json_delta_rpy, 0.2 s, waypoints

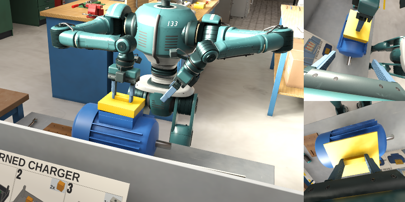R 404 -42 284, 3 -4 -100, 1 100 -4, 59. L 402 139 340, -1 -57 -82, -100 -1 1, 110. Base. Camera 1507 409 850, -86 -26 -44, -31 95 5

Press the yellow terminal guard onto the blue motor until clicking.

{"right": {"position": {"x": 3.5, "y": -2.8, "z": 1.0}, "grip": 0.45}, "left": {"position": {"x": -0.7, "y": 0.4, "z": -0.4}, "rotation": {"roll": 0.1, "pitch": -0.4, "yaw": -0.3}}, "base": {"forward": 0.5, "left": 0.0, "turn_left": 0.0}}
